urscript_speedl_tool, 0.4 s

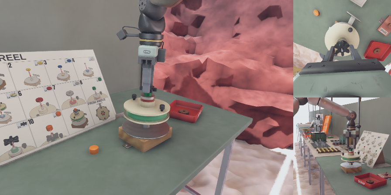R 13 154 557, 0 100 0, 17 0 98, 49. Camera 333, 2 32 95, 100 -6 0

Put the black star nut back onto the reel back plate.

speedl(in_tool([0.000, 0.002, 0.000, 0.00, 0.00, 1.26]), a=5)
rq_move(164)
